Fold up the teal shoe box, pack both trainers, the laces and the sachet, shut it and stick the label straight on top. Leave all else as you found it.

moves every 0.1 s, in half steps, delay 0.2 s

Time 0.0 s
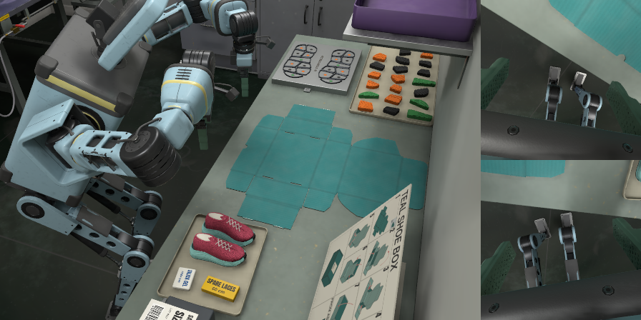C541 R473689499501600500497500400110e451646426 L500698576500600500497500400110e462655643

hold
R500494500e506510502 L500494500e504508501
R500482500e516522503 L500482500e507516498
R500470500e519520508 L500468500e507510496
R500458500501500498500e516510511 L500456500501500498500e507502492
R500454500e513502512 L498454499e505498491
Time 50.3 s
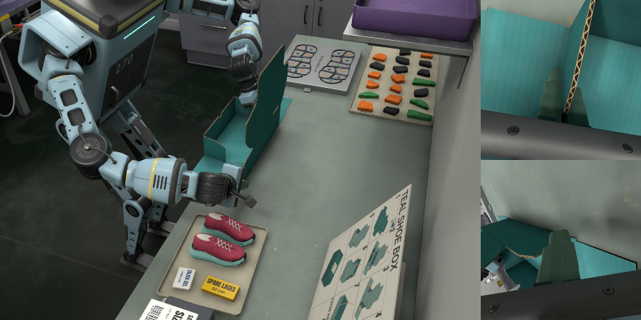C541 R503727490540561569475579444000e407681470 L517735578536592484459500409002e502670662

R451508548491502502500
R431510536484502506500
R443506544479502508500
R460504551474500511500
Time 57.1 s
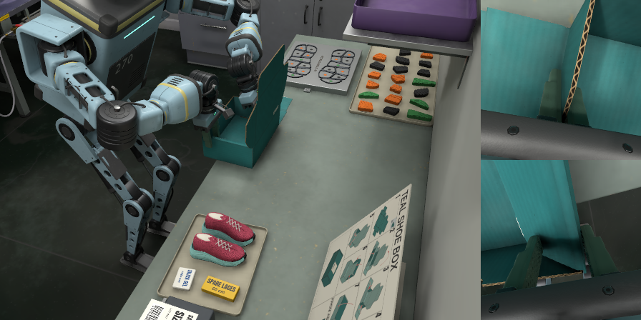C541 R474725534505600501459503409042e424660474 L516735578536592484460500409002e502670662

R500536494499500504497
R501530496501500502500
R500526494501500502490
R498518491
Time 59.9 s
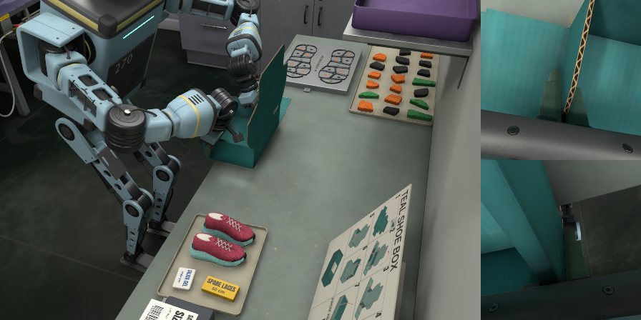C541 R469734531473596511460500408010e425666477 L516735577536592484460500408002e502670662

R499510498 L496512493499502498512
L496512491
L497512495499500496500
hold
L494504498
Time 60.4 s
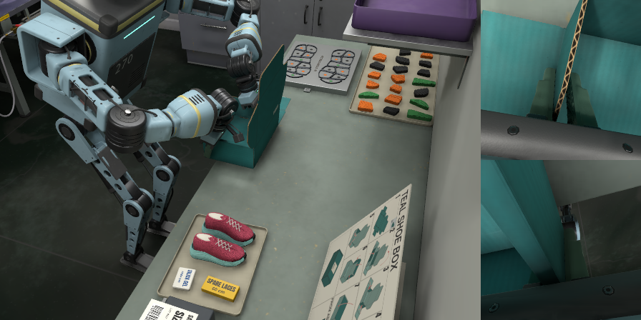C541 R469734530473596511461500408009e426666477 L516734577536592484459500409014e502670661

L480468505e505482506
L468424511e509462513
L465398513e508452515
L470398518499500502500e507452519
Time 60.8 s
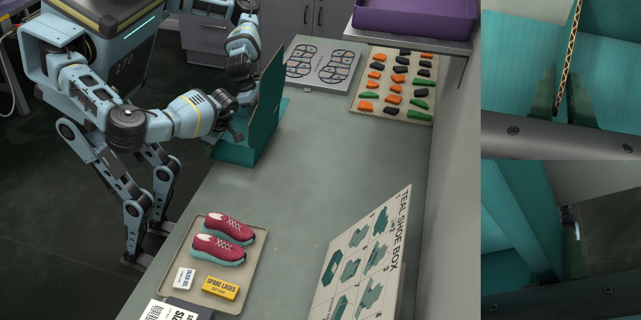C541 R469734530473596511461500408009e426666477 L513729577537591484459500409014e503666663

R496510499504504509500 L486414535493500510500e497458551
L502434559486502519500e483468595
L513464583483504524500e463480627
L517496599482506526494e445492638
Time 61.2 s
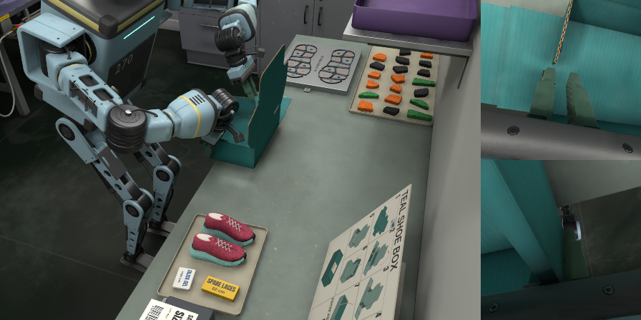C541 R469733530473596512460500408009e426666477 L508709584533592480459495409014e502657675

L515518600480506527500e430498634
L509530596480506527486e424496617
L507542596480504527500
L505546589482504526500
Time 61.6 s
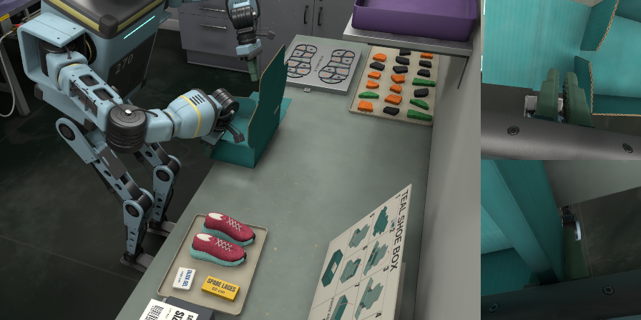C541 R470733530473596512460500408009e425666477 L510708605513593465458473413000e488656703

L505528556490502514500
hold
L501502498
hold
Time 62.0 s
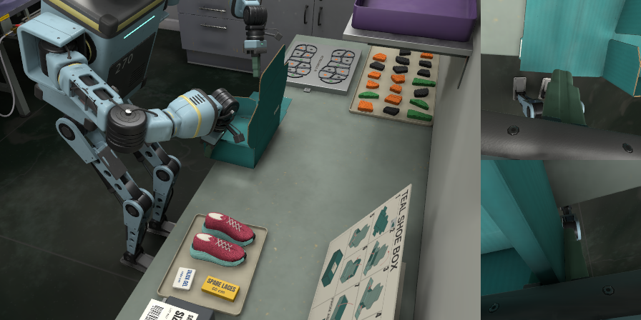C541 R470734531473596512460500408009e425666477 L511715621500589455461458418000e478655714

L500504494501500502500
L491518468503502503500
L483532439507502504500
L480538427510500507500
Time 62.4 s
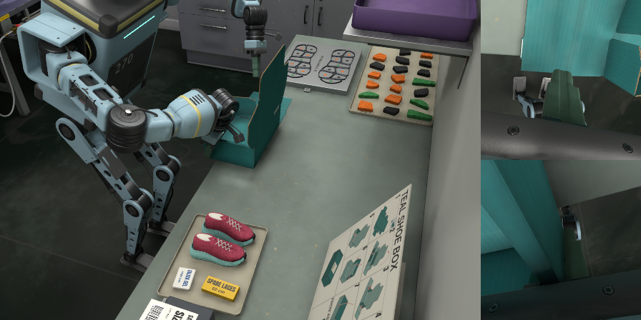C541 R470734530473596512460500408009e426666477 L511716619499590456462459417000e480656712

L480536425510498507500
L480536427509500505500e546524428
L480534425507500504500e543522425
L491524422505500504500e538522421
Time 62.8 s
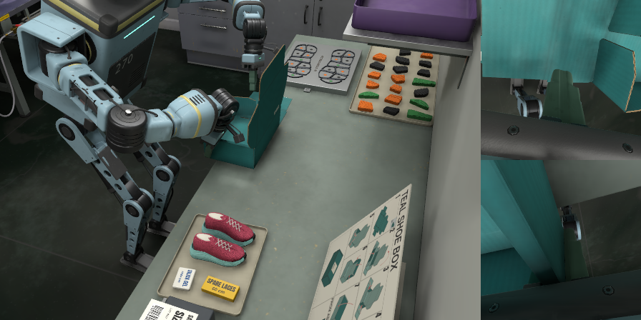C541 R470734531473596512460500408009e426666477 L506724603494592462463463415000e491663696

L496514420e531520422
L490504420e526514426
L472502423
L451500438
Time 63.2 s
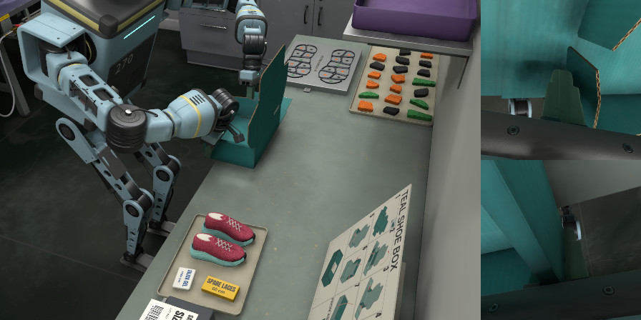C541 R470734530473596512460500408009e426666477 L504728586492593465464465414000e499667679

L441500453
L459502476500500500500
L491502495
L535500523
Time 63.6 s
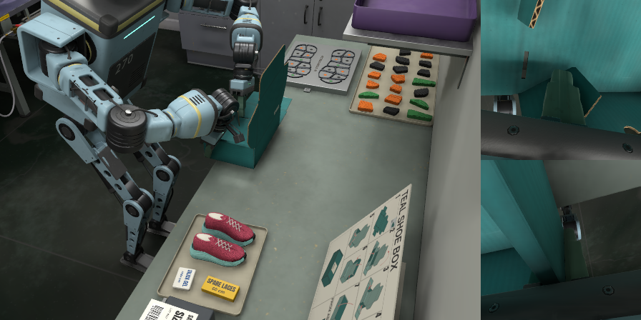C541 R470734530473596512460500408009e426666477 L493728574493593465463465414000e501670670

L565500548
L558500571
L535498587e476478581
L523486592497500497500e469470591
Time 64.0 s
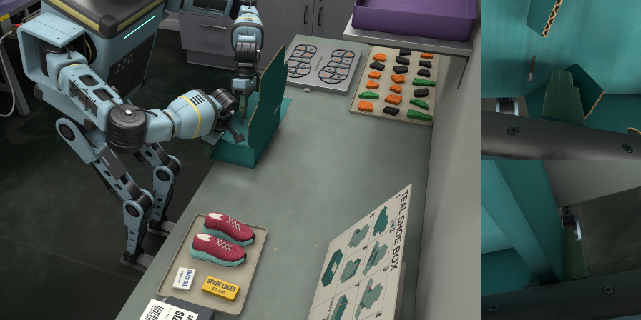C541 R470734530473596512460500408009e426666477 L502728581493593465464465414000e499668679

L522470590493500496500e460468595
L520464587491500495500e453466588
L522462590492500493500
L522462590492500493500
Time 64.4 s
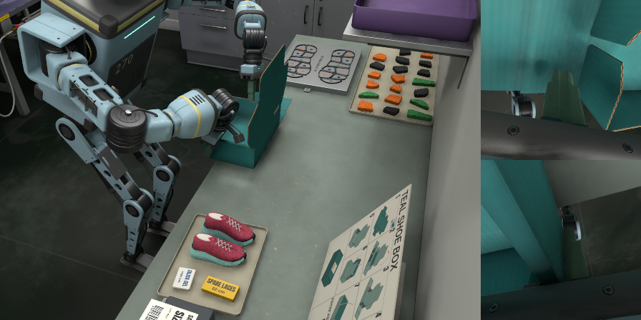C541 R470734530473596512460500408009e426666477 L507723601495592461463462415000e490661699

L520466581491500495500
L513480550
hold
hold
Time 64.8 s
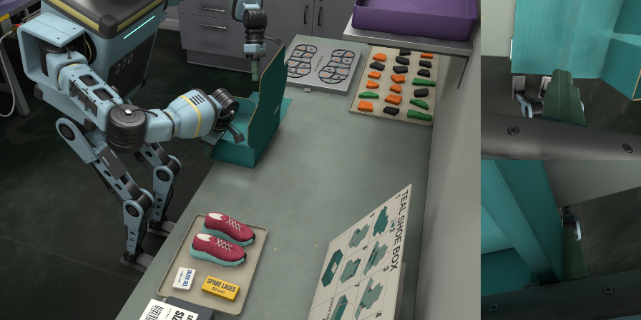C541 R470734530473596512460500408009e426666477 L511715620499589455461459418000e478655714

L502502499500500500500
hold
hold
L503526526496500505500
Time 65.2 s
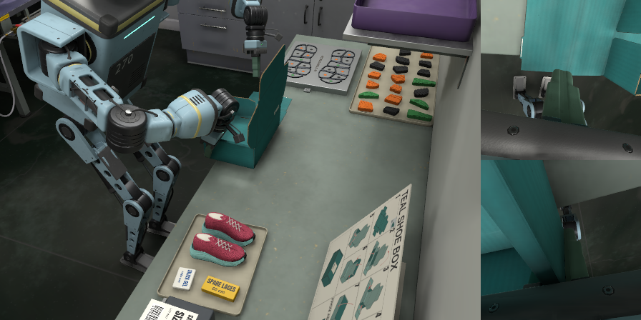C541 R470734530473596512460500408009e426666477 L511715621499589455461458418000e478655714

L505550554492500512500
L506558566490498514500
L507558562490498512500
L504560543493500510500
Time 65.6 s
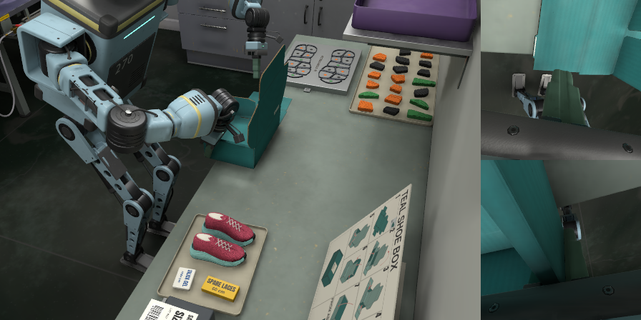C541 R470734530473596512460500408009e426666477 L512722628494587452464453420000e473655718

L501562519493500508500
L495568488
L492568462
L490552449
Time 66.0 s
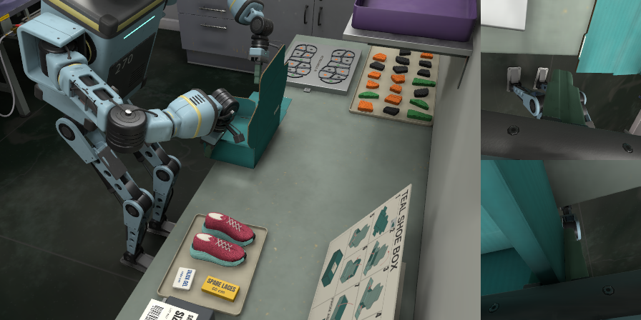C541 R470734530473596512460500408009e426666477 L512736636488583446468446423000e473658717

L487526452
L492480471500500500500e510492493
L501438490
L503418490498500501500
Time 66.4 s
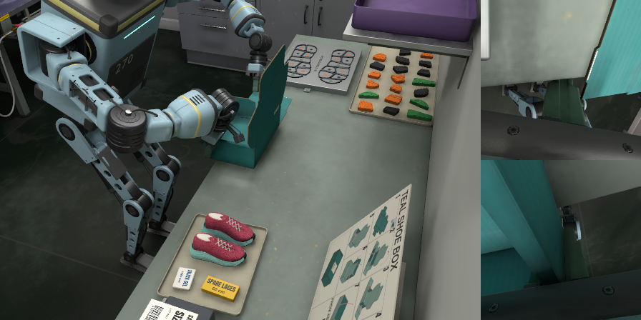C541 R470734530473596512460500408009e426666477 L509744626488584446468446423000e478662713

L498418485498500501510
L495420476497500503500
L494424465495500503530
L491430452491500504500
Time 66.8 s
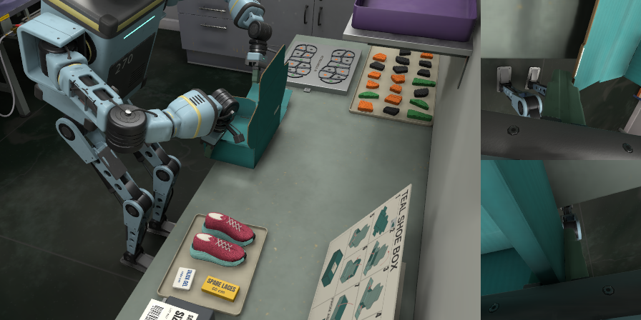C541 R470734530473596512460500409009e425666477 L509727624488583445468444423004e476657715

L488438440488500505532
L484454433483500508500
L482466426481500509529
L477482422481500509500e527512470
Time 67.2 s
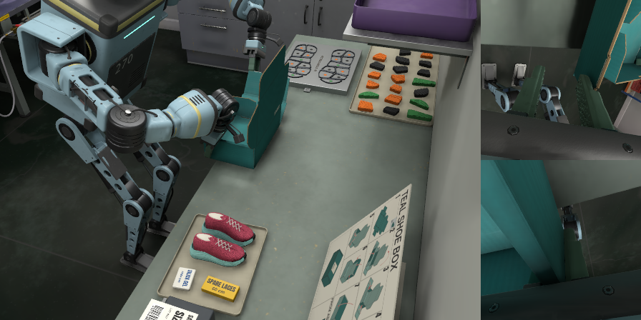C541 R470734530473596512459500409009e425666477 L507712613485578439470438428051e479657713

L473492421483500508510e528516467
L471504423489500503500e531520459
L470514425493500502500e532522455
L473522436500500500500
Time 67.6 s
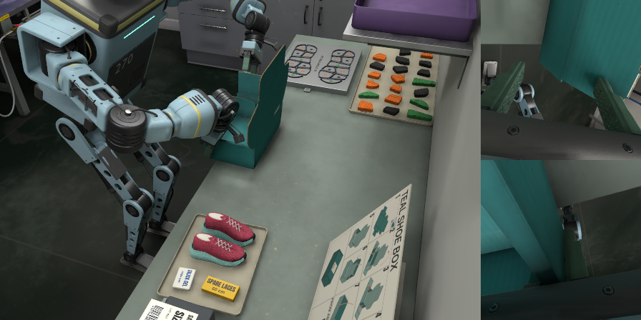C541 R470734530473596512459500409009e426666477 L501709596481568430474427437079e485660705

L479528450507500498500
L486526463516502494500
L489522472526502491494
L493516481535502487500
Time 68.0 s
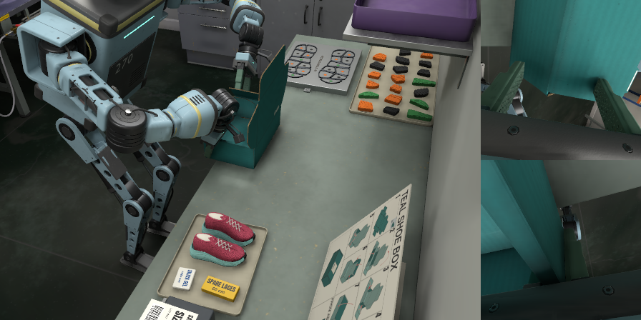C541 R470734530473596512460500408009e425666477 L496713584481570431473429435079e492664695

L497514489542502485496
L500514494544502486500e536474425
L501516496544500486493e533472422
L502518499544500486500
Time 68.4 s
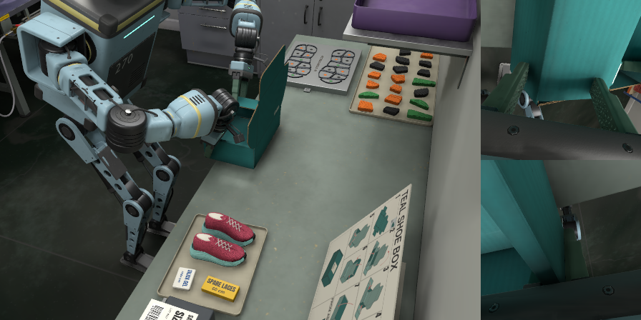C541 R470734530473596512460500408009e425666477 L494717580488587452466451420070e500660681

L502520499542502485491
L503528503540502485500
L503534505537500488485
L505538510525500493500
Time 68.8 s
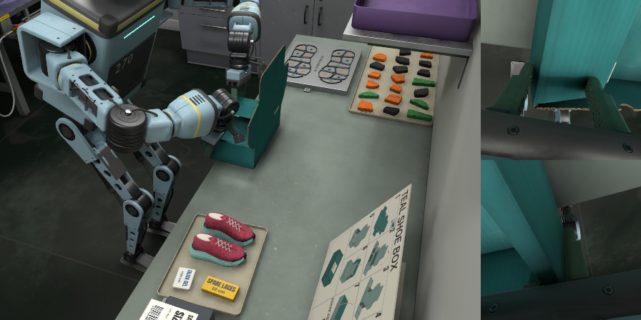C541 R470734530473596511460499408009e426666477 L494720580498598483462483409055e505656664

L505540506511500497500
L505544506504500501500
L505540506501500504495e498514499
L505530506
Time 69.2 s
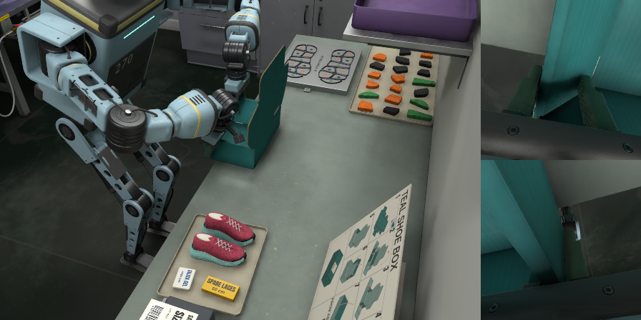C541 R470734530473596511460500408009e425666477 L495727582503600499462501408041e505658657

L503526505500500500489
L504518507
L504514507500500500490
L507514512502500501490
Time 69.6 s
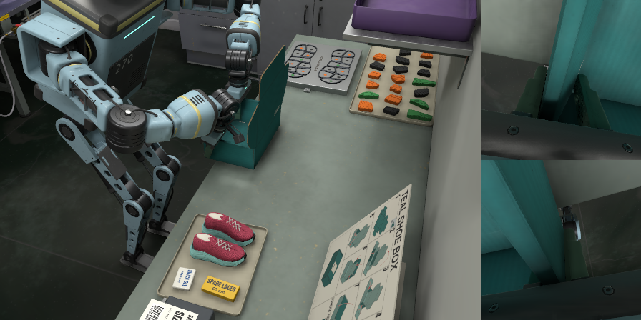C541 R470734530473596511460499409009e426666477 L496732583502600499461500408030e505659658

L508514517504500501490
L508514517504498499490
L508516517506498500490
L508516517506498500490
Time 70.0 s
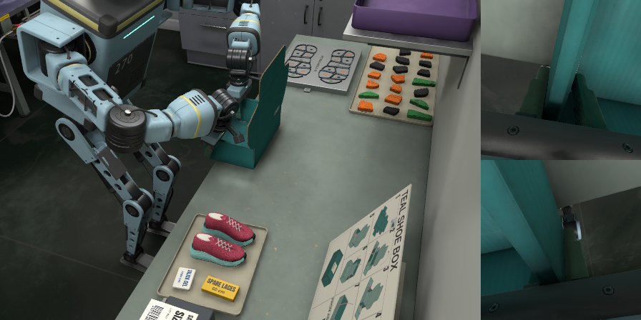C541 R470734530473596512459500409009e426666477 L496732583501600497461497408025e505659660

L506516516507498498490
L506516514509498498490
L504516514508500500490
L505516512506500500490
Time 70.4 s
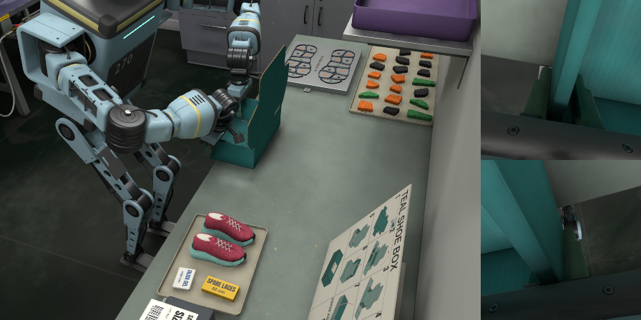C541 R470734530473596512459500409009e426666477 L496732584502600496461497408020e504659661

L505514512506498500491
L504514509506498500492
L502502499500500500493
L501500498498500501494
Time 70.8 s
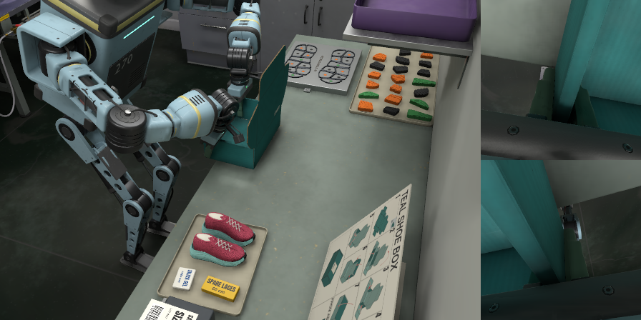C541 R469734530473596512459500409009e425666477 L497732585502600497461498408012e504659661

L501500496498500501495
L501500496498500501495
L501500498500500500495
hold
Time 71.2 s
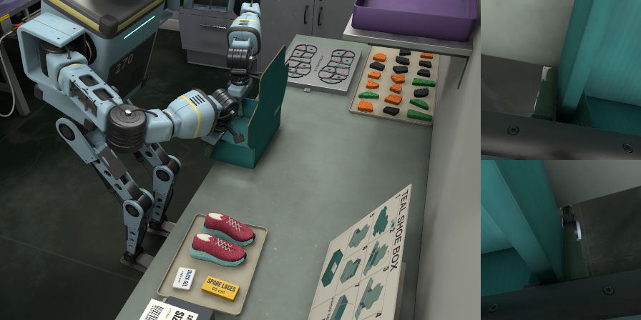C541 R470734530473596512459500409009e425666477 L497732585502600498461499408009e505659661

hold
L501500498
L501500498500500500500
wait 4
L501500498500500500521
hold
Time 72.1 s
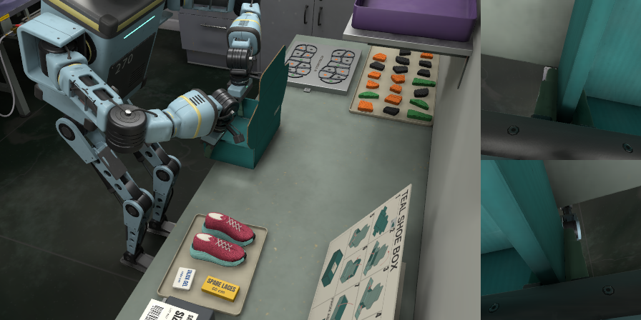C541 R470734530473596512459500409009e425666477 L497732585503600499461500408009e505659660

L502502501
L502502501
L501506498500500500496
L498510493501498502500
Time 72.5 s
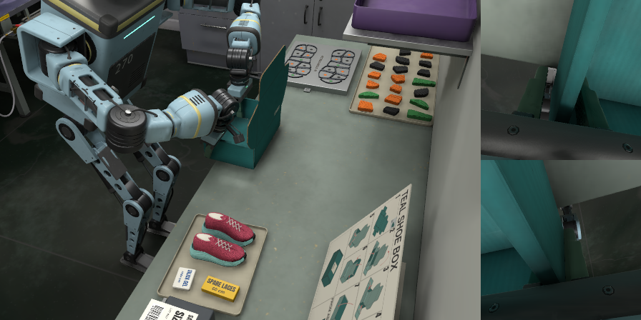C541 R470734530473596512459500409009e425666477 L497732585503600499461500408030e505659660

L497510495501498502486
L501506502
L504504507500500500470
L504502507
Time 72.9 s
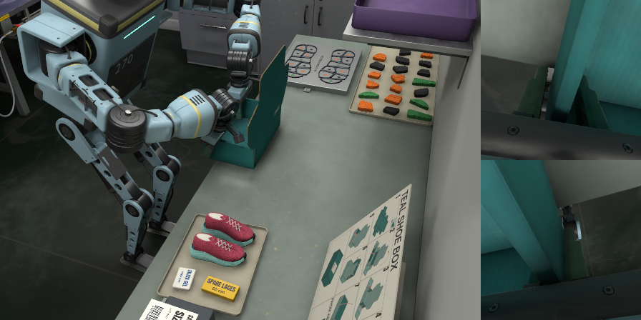C541 R470734530473596512459500409009e425666477 L497734585502600499462500408029e504660660

L503500505
hold
hold
hold
L499500504505500510509
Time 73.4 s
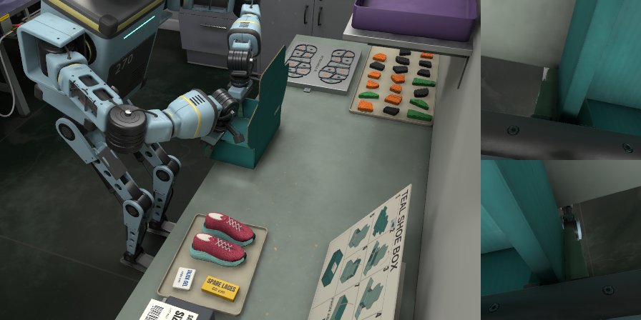C541 R470734530473596512459500409009e425666477 L497734585502600499461500408009e504660660

L494500505508500521500
L492502506512498529500
L493500504511498526500
L493500502511498526500
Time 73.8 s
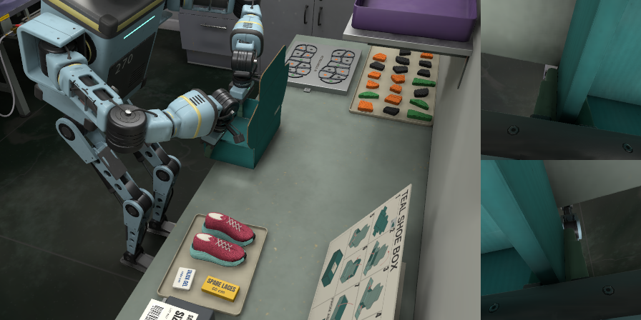C541 R470734530473596512459500409009e425666477 L496734586490599504461500408010e504661659

L495500503512500524500
L496506501508500521500
L498510501507498519500
L498512501506498514500
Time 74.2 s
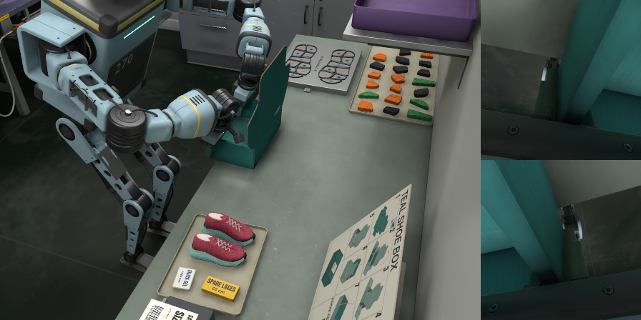C541 R470734531473596512458500409009e426666477 L494733587475596511461500408010e504663656

hold
hold
L498512499505498512526
hold
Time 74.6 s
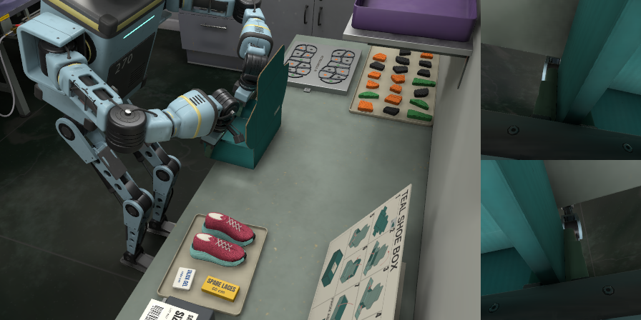C541 R470734531473596512459500409009e426666477 L494733587474596511461500408010e504663656

L498512501
hold
L499508502
L499472502e504482495
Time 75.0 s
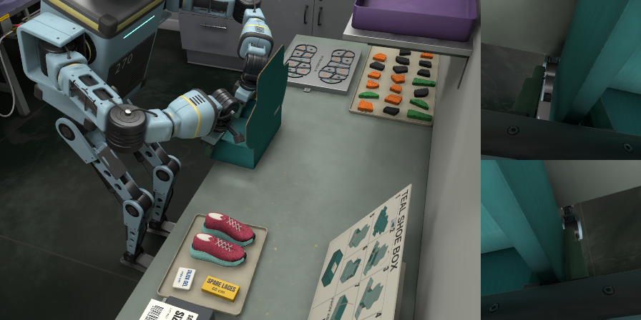C541 R470734531473596512459500409009e426666477 L494733587473596511461499408036e504663656

L499428502
L500398500
R495508496 L504396501501500502503
R499500475502500507500 L531418501490504497500
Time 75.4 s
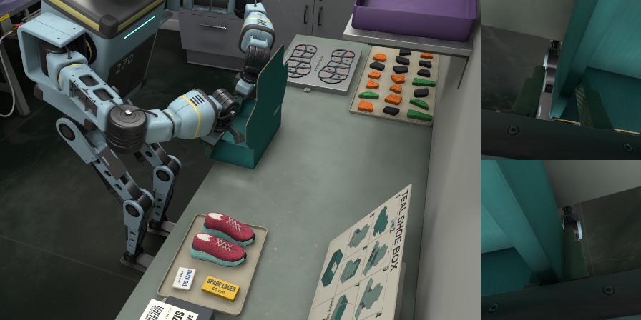C541 R470734530473596512459500409009e425666477 L494719587470594512461500408036e505656656

R507492448501500504500 L560444503476510491505
R511490432501502502500 L568460509470514489500e494478555
R508494429 L564464517468514487503
R506498429501498498500 L546474528469512485500
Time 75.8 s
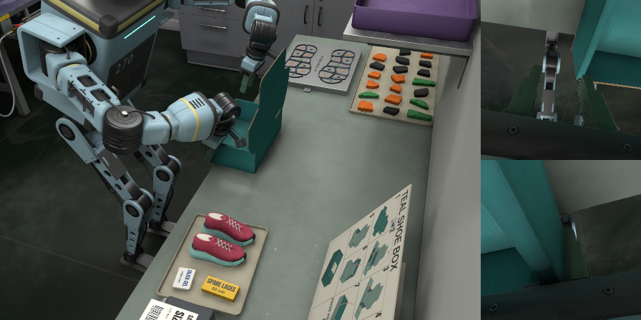C541 R471732521471595512459500409009e423665474 L504705588475597500455488411041e505650665

R507500427 L529488542468512487500
R509500428 L524492547467512486500
R508502431 L523490548467512486505
R506506445499498498500 L523490548468512487500
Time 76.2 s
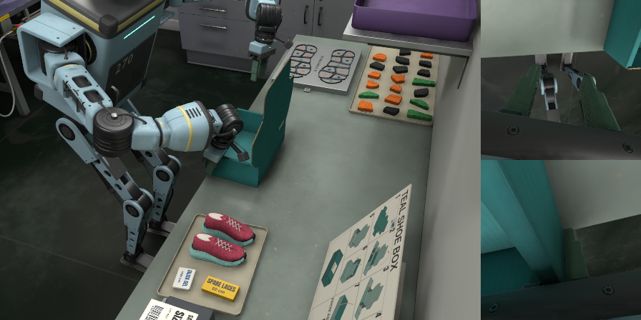C541 R472732505471595512460500408009e418663470 L512701596485596477445473421044e500650683

R504510466500498500527 L522492546470512487500
R501508484500500500500 L512494529481508492500
L505498510
R499506498
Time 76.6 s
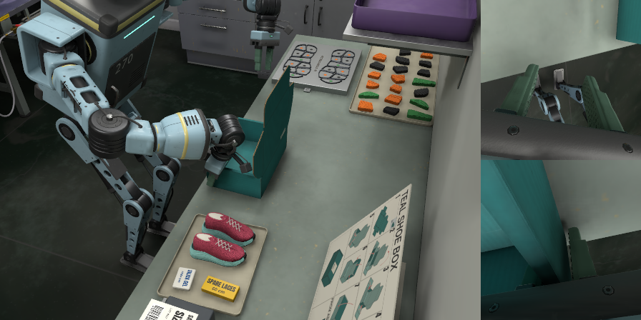C541 R473733496472595512461500408033e417663469 L517699606491591459436463433049e491652699

R499500498e502492499 L501502498500500500500
R498464499e500476494
R498420501499500502503e495464490
R500400494499500498500e489454486
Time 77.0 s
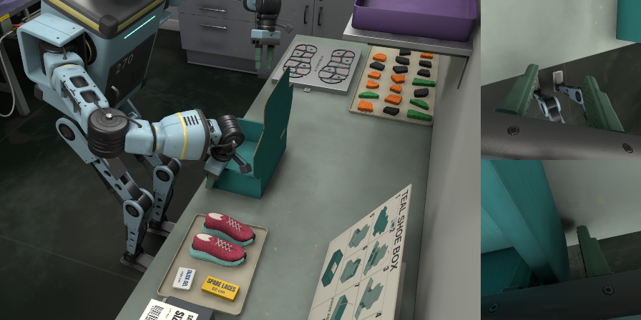C541 R473730496472595512461500408036e416661468 L517699605491591459436463433049e491652699

R498408485499500496523e484456485
R493434452494502486500e460464472
R489462416489502474532e432474461 Le500496500
R485476400486502469500
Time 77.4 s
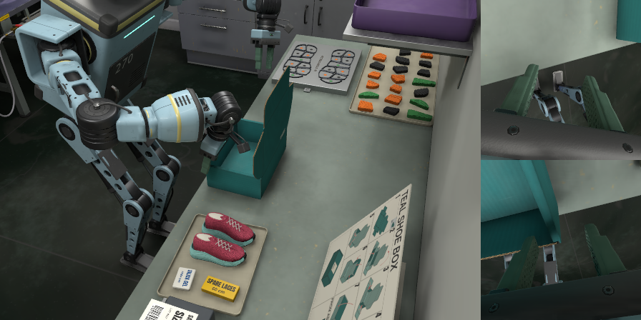C541 R473711491478597509461500408062e411652464 L517699605491591459436463433049e491652699

R489472403486502469500
R491486437491502481500
R498494479
hold
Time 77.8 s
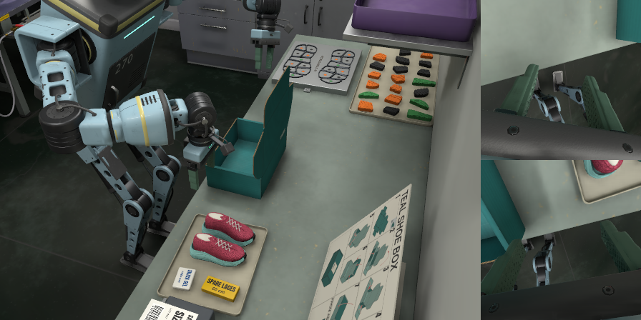C541 R470706472498600501459500409085e395649457 L517699605491591459436463433049e491651699

hold
hold
hold
L498500499
hold
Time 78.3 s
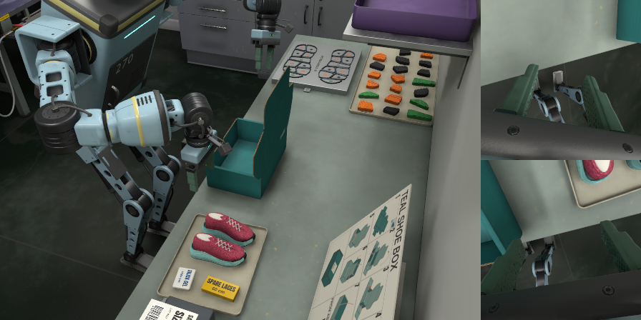C541 R470706472498600500459500409085e395649457 L517699605491591459436463433049e491651699

R498502499
hold
R500500500
hold
B500499500
B501494501
B503488503
